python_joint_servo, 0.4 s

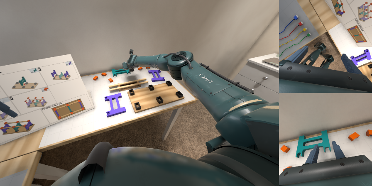R joints 90 12 -117 41 -112 30 55, 788 -174 61, 79 0 -62, 0 -100 1, 44. L joints 134 74 -107 125 -65 103 -82, 319 300 226, 0 0 -100, 71 -71 0, 110. Torso joints 312. Base. Head -20 44. Camera 107 -27 443, 68 -24 -70, -33 -94 0
right.servo_j([1.562, 0.217, -2.047, 0.714, -1.949, 0.525, 0.951])
right.gripper.move(0.044)
left.servo_j([2.341, 1.285, -1.870, 2.189, -1.136, 1.806, -1.431])
left.gripper.move(0.110)
torso.move(0.312)
base.move(0.000, 0.000, 0.000)
head.move(-0.340, 0.769)

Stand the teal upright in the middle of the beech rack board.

right.servo_j([1.475, 0.158, -2.008, 0.555, -1.868, 0.470, 0.814])
